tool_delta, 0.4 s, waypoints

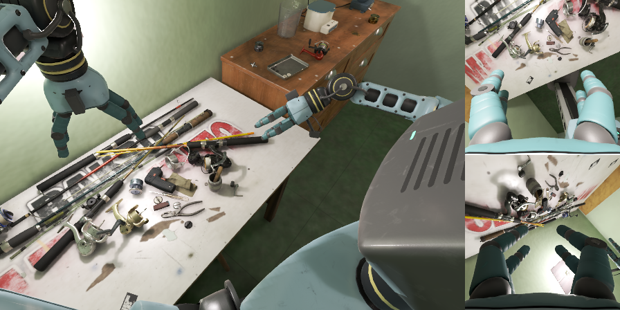R 106 503 504, -81 57 -12, -27 -55 -79, 42, tips 19 -29 131, 19 29 131, -19 29 131, -19 -29 131. L -230 346 321, 0 100 0, 93 0 36, 112, tips 19 66 131, 19 -66 131, -19 -66 131, -19 66 131. Camera 734, 2 78 63, 100 -3 0

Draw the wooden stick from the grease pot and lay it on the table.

R534512563495441495501t500500500i500501500m500501500r500499500 L500500500500500500500
